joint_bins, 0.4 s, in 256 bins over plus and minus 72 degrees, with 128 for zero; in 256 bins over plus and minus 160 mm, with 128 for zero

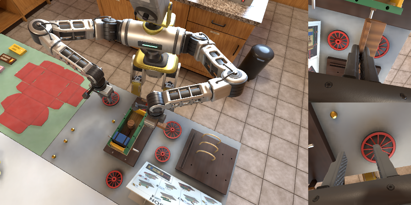R joints 116 54 -125 133 -88 70 88, 320 -199 133, 0 0 -100, -24 -97 0, 46. L joints 108 30 -104 101 -75 83 -36, 430 100 207, 0 1 -100, -97 24 0, 5. Torso joints 382. Base. Camera 721 146 953, -47 -9 -88, -22 97 2

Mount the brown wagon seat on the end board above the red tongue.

128 128 128 128 128 128 128 106 127 106 133 128 130 126 151 0 128 128 128 128
